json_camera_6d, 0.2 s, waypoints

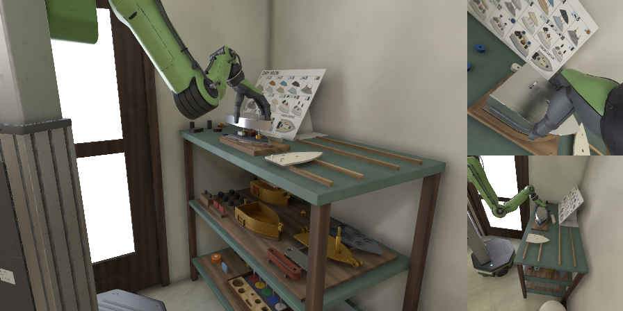R 59 -129 1068, 7 98 16, 85 -14 51, 96, tips 17 -10 123, 18 112 120, 4 108 125, -13 105 122. Base. Camera 1050, -1 -97 -26
{"arm": {"position": [0.059, -0.129, 1.068], "rotation": [-0.523, -0.102, 0.846, 0.850, -0.140, 0.509], "gripper": 0.096, "thumb": [0.017, -0.010, 0.123], "index": [0.018, 0.112, 0.120], "middle": [0.004, 0.108, 0.125], "ring": [-0.013, 0.105, 0.122]}, "base": [0.000, 0.000, 0.000]}

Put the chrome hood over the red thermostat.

{"arm": {"position": [0.059, -0.106, 1.074], "rotation": [-0.526, -0.089, 0.846, 0.846, -0.150, 0.511], "gripper": 0.091, "thumb": [0.014, 0.011, 0.125], "index": [0.018, 0.099, 0.124], "middle": [0.004, 0.090, 0.126], "ring": [-0.012, 0.098, 0.124]}, "base": [0.000, 0.000, 0.001]}
